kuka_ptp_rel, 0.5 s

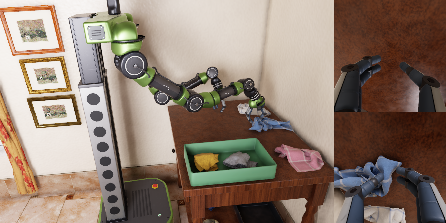R joints -15 44 55 -20 -63 -149, 767 -69 824, 2 0 -100, -98 22 -2, 26, tips 0 -22 146, 12 21 147, -12 21 147. L joints -7 22 96 29 -95 125, 609 123 833, 4 11 -99, 37 -93 -9, 40, tips 0 29 145, 12 -28 147, -12 -28 147. Torso joints 529. Base. Camera 90 -1291 1542, 12 89 -43, 99 -15 -5

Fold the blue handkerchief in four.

R: PTP_REL {A1 0.16, A2 0.42, A3 -1.84, A4 0.48, A5 1.24, A6 -0.59}
R: GRIP(26.0)
L: GRIP(40.1)
